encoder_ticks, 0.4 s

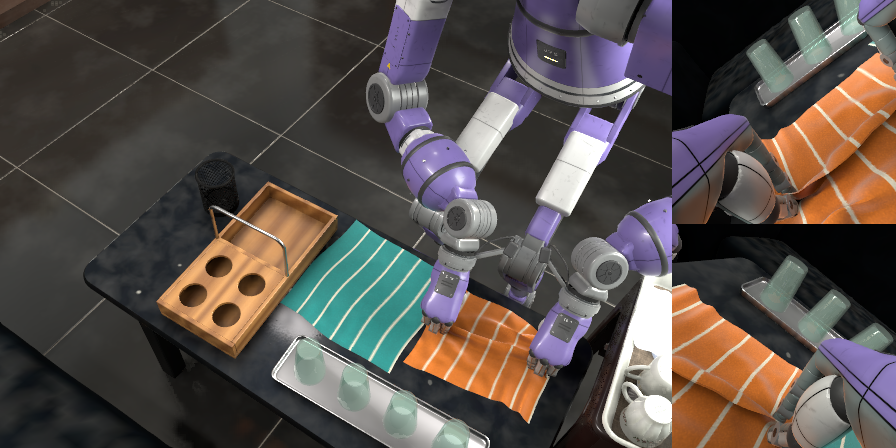R joints 45 11 -63 93 -20 -64 58, 388 59 452, 0 1 -100, 98 21 0, 0, tips 15 35 125, 18 48 125, 7 44 63, -10 42 56. L joints 14 40 -27 113 -12 -47 59, 347 226 452, 0 0 -100, -100 -8 0, 0, tips 14 -39 124, 18 -51 126, 7 -44 67, -10 -40 59. Torso joints 232. Base. Camera 958 252 1485, -49 -38 -79, -61 79 0
2555,2175,1335,3112,1823,1319,2711,0,15,35,125,18,48,125,7,44,63,-10,42,56,2203,2499,1745,3329,1912,1512,2714,0,14,-39,124,18,-51,126,7,-44,67,-10,-40,59,232,0,0,2048

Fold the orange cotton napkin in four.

2554,2181,1342,3165,1832,1273,2686,0,17,53,119,20,31,117,7,45,63,-10,44,56,2190,2523,1759,3387,1934,1471,2706,0,17,-57,118,20,-33,118,7,-45,63,-10,-42,56,231,0,0,2048
